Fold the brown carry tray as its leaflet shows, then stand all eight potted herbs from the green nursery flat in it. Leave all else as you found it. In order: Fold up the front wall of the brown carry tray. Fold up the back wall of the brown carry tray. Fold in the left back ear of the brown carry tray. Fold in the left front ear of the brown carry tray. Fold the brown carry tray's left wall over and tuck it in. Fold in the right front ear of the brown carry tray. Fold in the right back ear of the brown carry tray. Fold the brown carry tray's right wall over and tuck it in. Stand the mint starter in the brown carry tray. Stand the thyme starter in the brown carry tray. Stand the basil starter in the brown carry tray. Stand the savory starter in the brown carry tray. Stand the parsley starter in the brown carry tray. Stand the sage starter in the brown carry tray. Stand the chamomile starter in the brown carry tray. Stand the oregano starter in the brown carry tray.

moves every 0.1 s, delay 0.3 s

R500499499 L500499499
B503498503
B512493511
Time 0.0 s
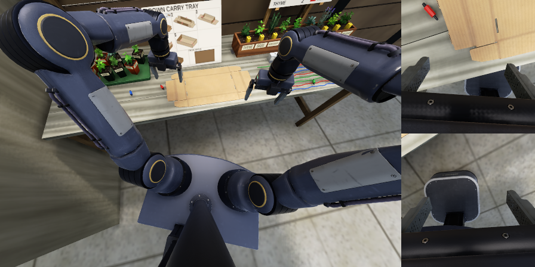C567 R563615333500600500598500481110e581531261 L463625373500600500598500481110e438537304

B524487522
B535482533
B544477542
B551473548
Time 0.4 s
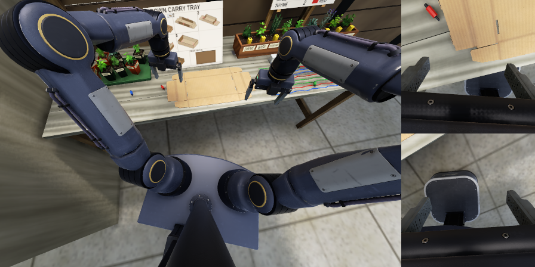C567 R563615333500600500598500481110e581531260 L463624373500600500598500481110e438537304

B556471552
B559471555
B556472552
B552474549
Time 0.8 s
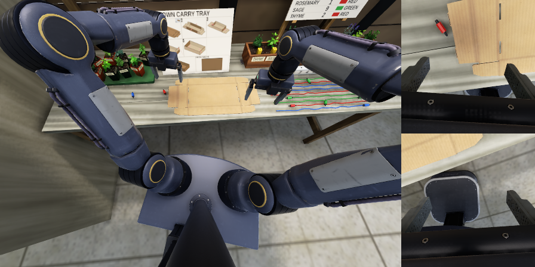C567 R563615333500600500598500481110e579531257 L463625373500600500598500481110e437537303

B546476544
B537481535
B525487524
B513493512
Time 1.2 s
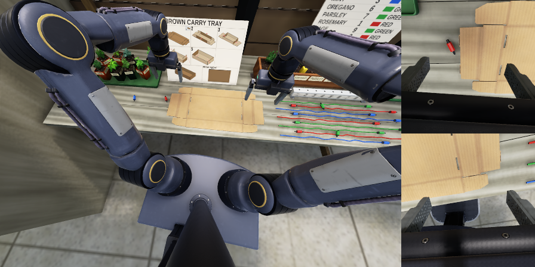C567 R563615333500600500598500481110e579531257 L463625372500600500598500481110e437537303

hold
hold
hold
hold
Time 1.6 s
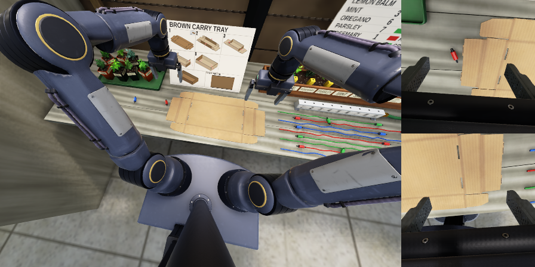C567 R563615332500600500598500481110e581531260 L463625372500600500598500481110e438537303

hold
R500500499
hold
hold
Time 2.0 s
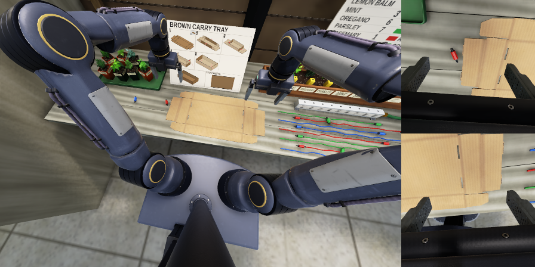C567 R563615333500600500598500481110e581531261 L463625373500600500598500481110e438537304

R498500498500499500460 L502500498500501500460
R491505493500493500460 L511503495499507499460
R483510488500486500460 L522506490497514498460
R478513486500483500500 L527508488496517498500
R478513486500483500460 L527508488497517497460
R477513485500482500460 L528509488497518497460
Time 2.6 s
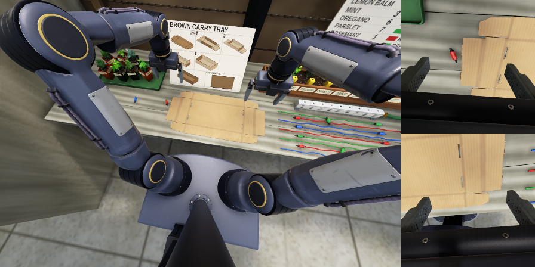C567 R561616332500600500599500485109e581531261 L465625372500600499597499477110e438537304

R477513485500482500460 L527508488496518497460
R478513485500482500460 L527508488496517498460
R478513485500482501460 L527508488497517497460
R478513485500483501460 L526508488497517497460
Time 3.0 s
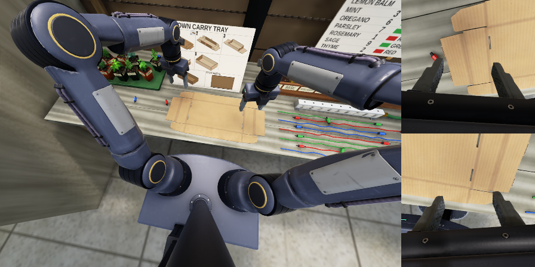C567 R552622326500600500599500511070e580531261 L476629367503600494588494453070e441538307

R477513485500483500466 L526508488496517497466
R477513485500482500500 L527509488496518498500
R478513486501483500500 L526508488497517498500
R478513486500483500500 L527508488497517497500
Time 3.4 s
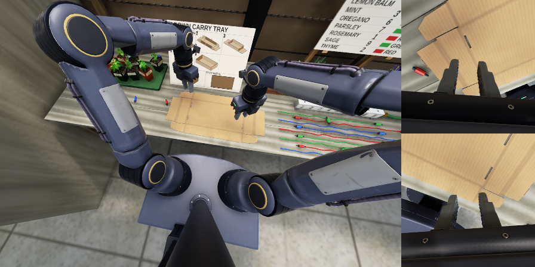C567 R542628320500600500593500536030e579531263 L488633362504599487573488433020e444541312

R477513485500482500500 L527508488496517497500
R478513485500482501500 L526508488496517497500
R477513485500482501500 L527508488497518497500
R478513485500483500500 L526508488497517498500
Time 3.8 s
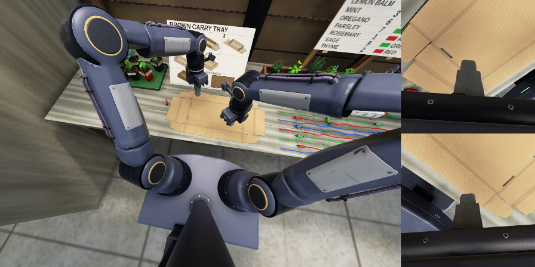C567 R532634314501600500579500561000e576532268 L500637357503598480550481416000e451545319

R479514486500482500500 L526509488497517498500
R482516487500483500500 L524510489497517497500
R483518489500483500500 L521513490496517497500
R486521491500483501500 L518517491496517497500
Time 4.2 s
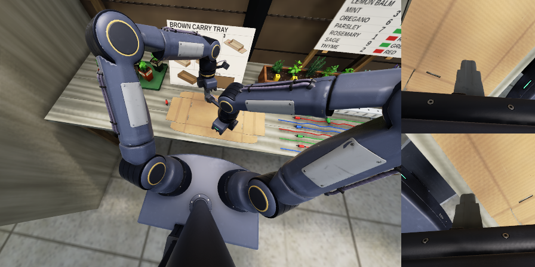C567 R523640309500600500562500578000e573532273 L510640352501597475529476408000e456549323

R490523493500482501500 L515522492497518497500
R494526495500482500500 L511527494497518497500
R496526497500484500500 L505529496497516498500
R498517498500490500500 L501519498498509499500
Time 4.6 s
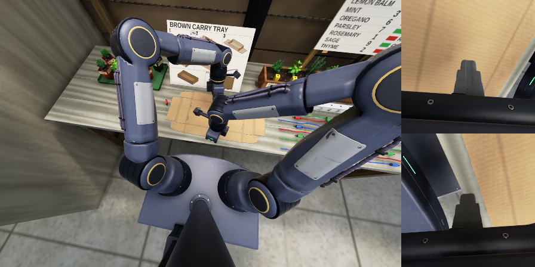C567 R516647304500600500541500591000e567534281 L520646348498595469504470405000e463555328

L500506499
hold
L500499499
hold
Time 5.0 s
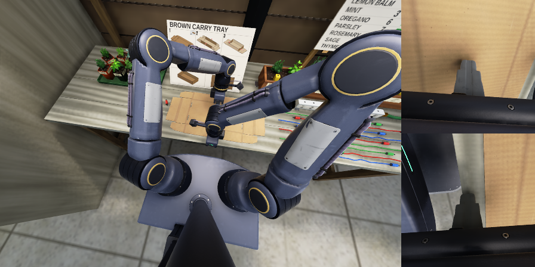C567 R514658303500600499519501598000e562538289 L522657347493594466483466408000e467562333

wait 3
L500498499
L500499499500501500500
L500499499
hold
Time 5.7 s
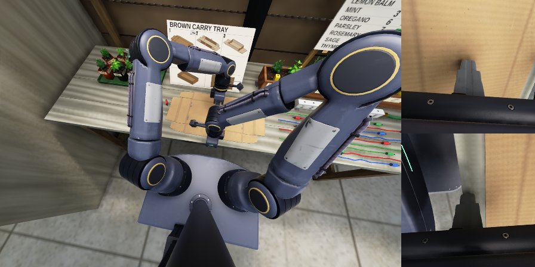C567 R514657303500600500519500598000e562538289 L523657347493594466483466408000e467562333

L500502499
L500508499
L499510496
L497505490
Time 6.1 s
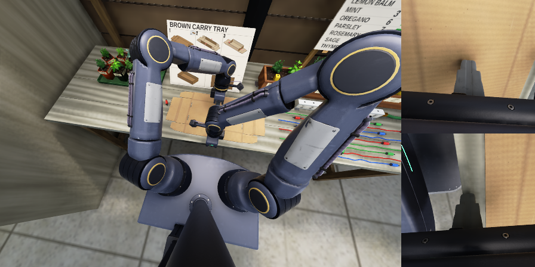C567 R514657303500600500519500598000e562538289 L523657347493594466482466408000e468563333

L497504488
L498509492
L499510496
hold
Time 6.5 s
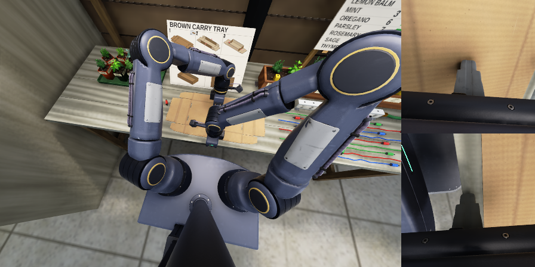C567 R514658303500600500519500598000e562538290 L522659345493594467482466408000e467562333

hold
R500503502 L499509497
R500506504
R501507504 L499510497
R501506504
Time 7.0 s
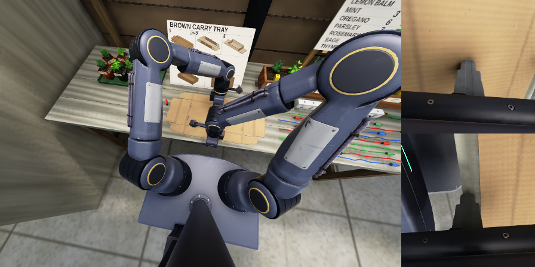C567 R514658303500600500519500598000e562538290 L522660345493594467482466408000e468562333

R501503505
R501501506
R501500506
R501499507501500500500
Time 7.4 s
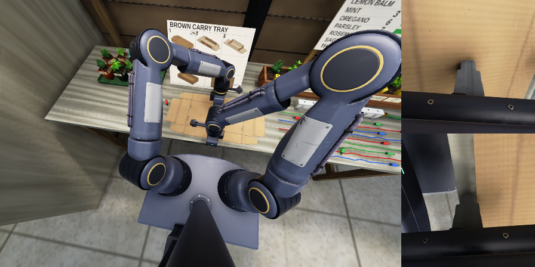C567 R514660305500600500519500598000e561540293 L522660345493594467482466408000e468563334

R501497507
R501494507
R501490506
R501487507 L499510495499501500500
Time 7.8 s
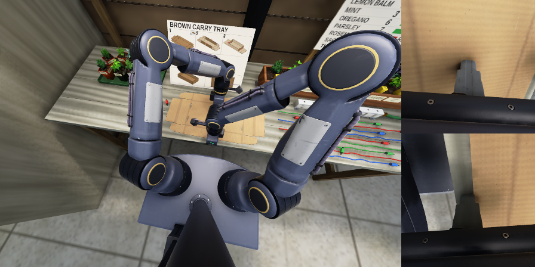C567 R515661306500600499519501598000e561541294 L522660345493594467482466408000e468563334

R501486508
R501487507
R500495501
R498504494
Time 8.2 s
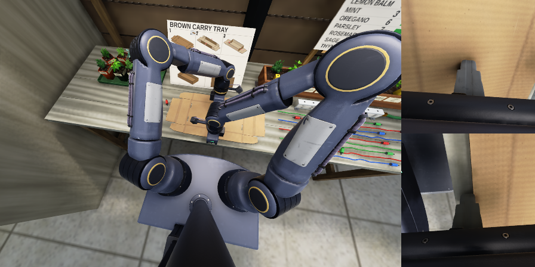C567 R515658307500600498519502598000e563540292 L522660345494594467482467408000e468563334

R498511493
R499513494 L499511496
R501509501
R501502506
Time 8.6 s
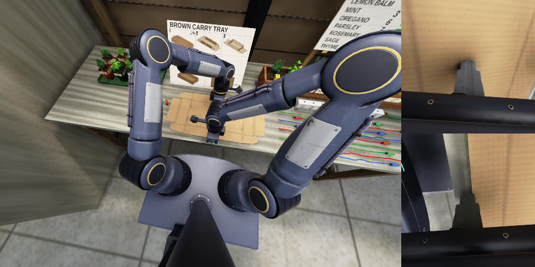C567 R515657306500600499519501598000e563539290 L522660345494594467481466408000e467563334

R502496507501500500500 L499512496
R501491507503500500500
R501488508507500499500
R502487509511500498500
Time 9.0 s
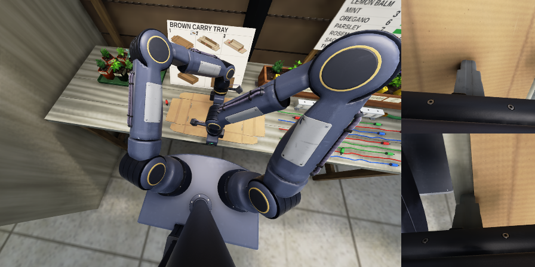C567 R515660306500600500519500598000e561540293 L522660345493594467481466408000e468563334

R502487511515500497500
R503487513517500497500
R503487516518500497500
R503489518517500497500
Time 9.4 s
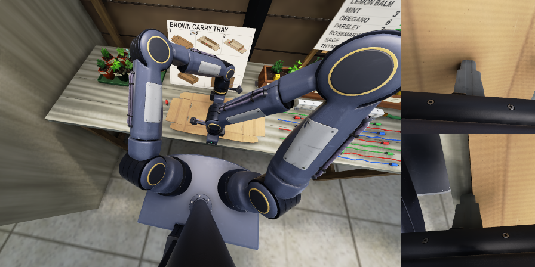C567 R515656308502600510519490598000e559536286 L522660345494594467481467408000e468563334

R504493523512500498500
R505497527
R506501528
R506503526
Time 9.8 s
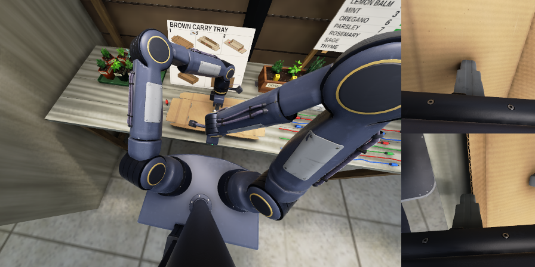C567 R516652312506595529518470594000e555532280 L522660346494594468481467408000e468563334

R505508523
R505513520
R504516515
R503516510
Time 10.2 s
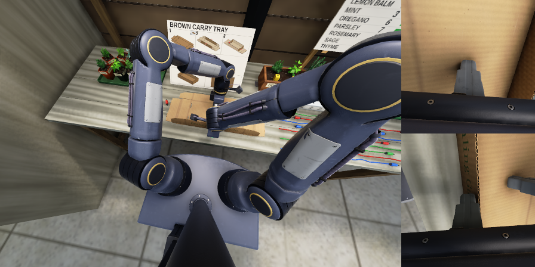C567 R517651322506594533518466592000e556533282 L522660345494594467481467408000e468563334

R502515506
R502516505
R502517505
hold
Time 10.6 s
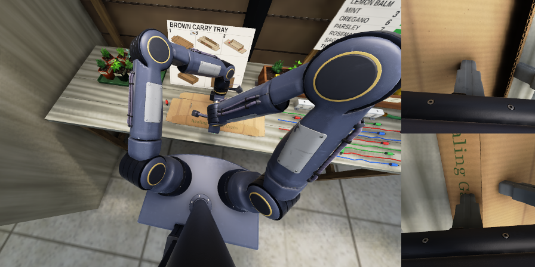C567 R519655328506594535517465592000e554536287 L522660345494594467481467408000e468563334

R502516504
hold
hold
hold
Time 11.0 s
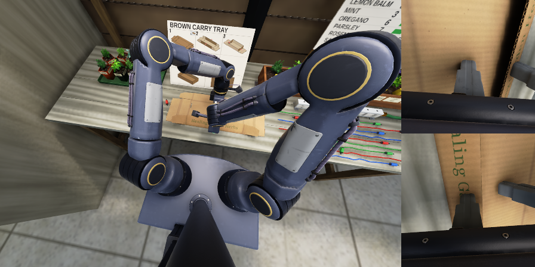C567 R519656329506593536517464592000e552536288 L522660346494594468481467407000e468563335

R501514502
hold
R501512501
hold
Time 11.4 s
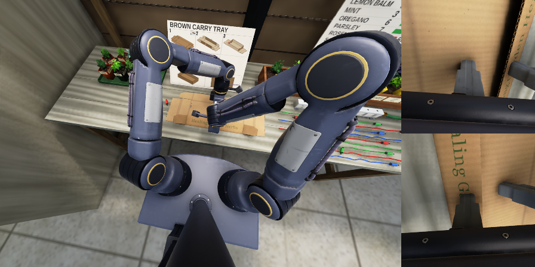C567 R519656329507593536518464592000e552536288 L522660346494594468481467408000e468563334

hold
hold
R501501498
R500492497498500500500
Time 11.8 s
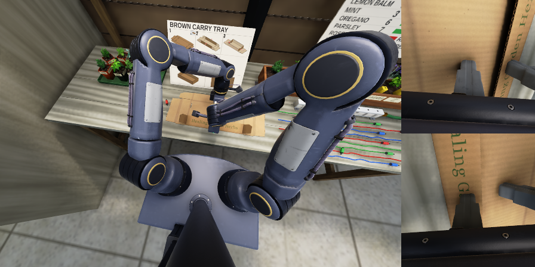C567 R519657329507593535518464592000e552537288 L522660345494594467481467408000e468563334

R500482495494500501500
R500474494490501502500 L499510496
R499473490487501503500 L499497497
R499477488487500502500 L500485500501499500500
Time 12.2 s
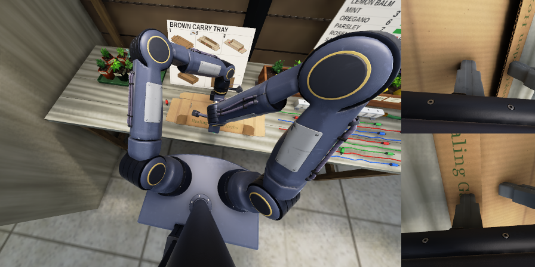C567 R519656328507594534518465592000e554536287 L522660345494594467481466408000e468563334

R506488499496499500500 L508483515506499499500
R514501514507499499500 L516488530511499498500
R520512522512500498500 L520494538513500498500
R519517522511500498500 L520495539514500497500
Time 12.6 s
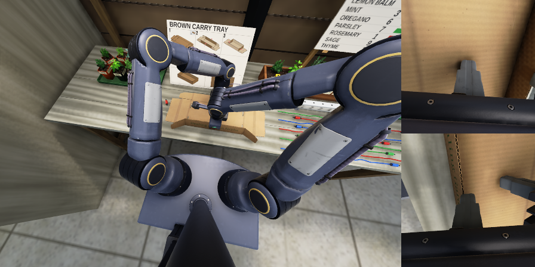C567 R518645324504598518519482596000e565535282 L522657345493594467482466408000e467561332

R517523517508500499500 L519496540515500497500
R513527512504500499500 L519498539514500497500
R507527506e488511521 L516507537511500498500
R502523503501500500500e488510518 L511515532507500499500
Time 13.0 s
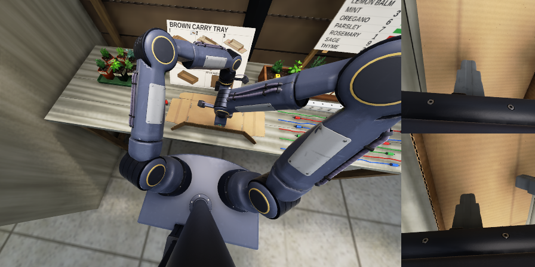C567 R526649332506595530518469594000e564535283 L530653359497599484481483403000e472561331

R501516501e490507513 L505513519
R500510501e493505509 L501505506
R500510501
hold
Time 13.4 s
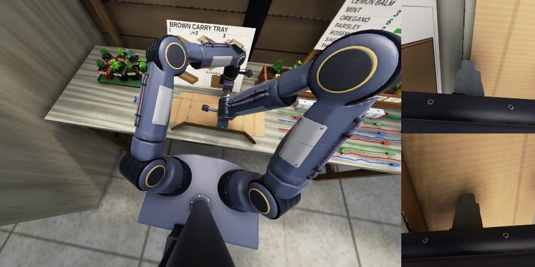C567 R529660336506594534518466592000e559538290 L537657376499600499481499402000e479568334

hold
hold
R500510501 L500504499
L500507499
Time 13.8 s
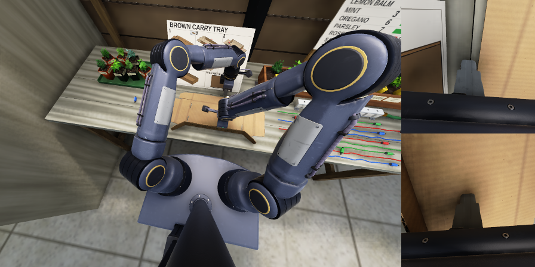C567 R529660336506594534518465592000e559539291 L537657377500600500481500402000e479568334

R500511501 L499508498500499500500
L498507496
L498504494
L499501494
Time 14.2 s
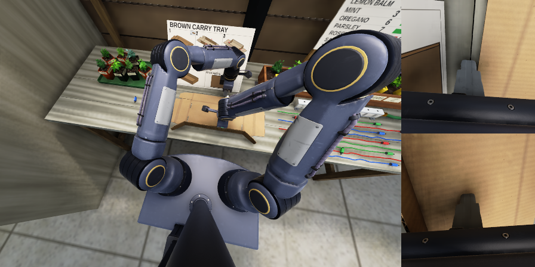C567 R529660336507594534518465592000e559539291 L537659377500600500481500402000e479569335

L499500494
L499499494
L499497493
L499494493
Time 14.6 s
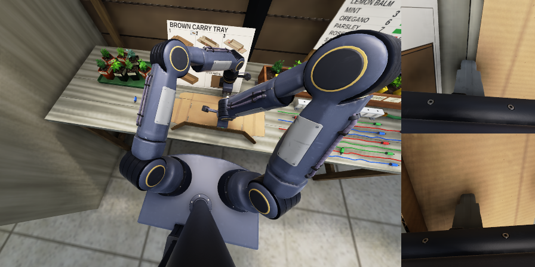C567 R529660336507594534518465592000e559539291 L537661375500600500482500402000e479568335

L499491493
L499489492
L499487492
L499488492
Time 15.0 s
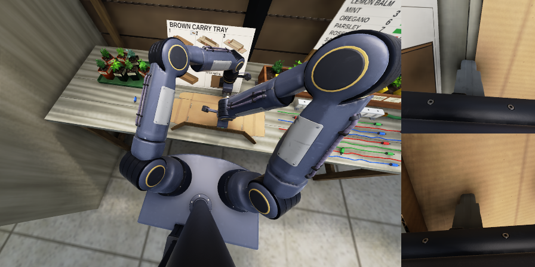C567 R529660336507594534518465592000e558539291 L536660375500600502482502402000e478567333

L500495498
L501505506
L501512507
L500514504
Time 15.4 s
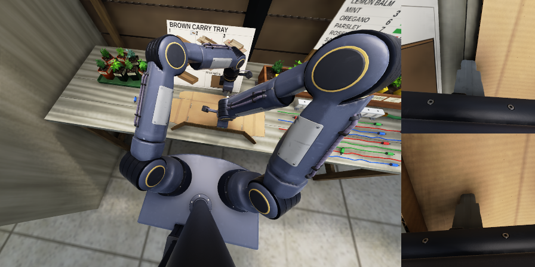C567 R529660336507594534518465592000e558539291 L536655374500600502482502402000e478565332

R500512501 L499509497
L499502493
R500513501 L499496493
L499492493497500500500
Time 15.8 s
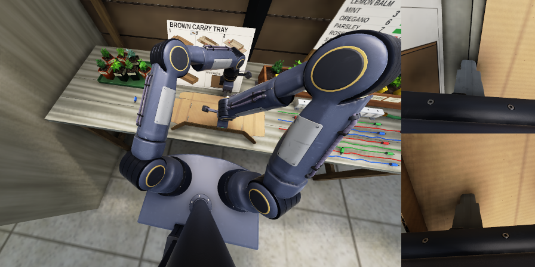C567 R529660336507594534518465592000e558539291 L537660376500600500482500402000e479569335

L499489491493500501500
L499488490489500502500
L498488488485500503500
L498488486483500503500
